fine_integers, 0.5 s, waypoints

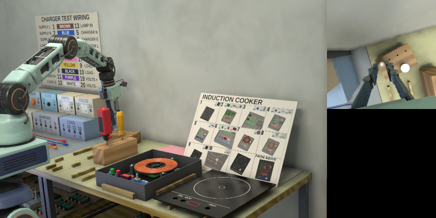R 689 235 98, 12 0 -99, 0 -100 0, 27. Base. Camera -723 -1419 613, 71 67 -21, 67 -74 -7
68877,23457,9824,-31353,14,-1920,2708,0,0,0

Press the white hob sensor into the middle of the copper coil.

68766,23494,7625,-31352,-8,-1915,2712,0,-29,0
